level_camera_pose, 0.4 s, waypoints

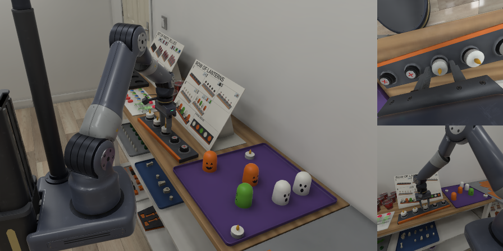R -85 687 1219, 1 100 0, -52 1 85, 47. Base. Camera 738, 1 48 87, 100 -2 0
R479672555501600500448501585047 B500500500

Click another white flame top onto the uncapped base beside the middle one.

R479670555500600500447500585047
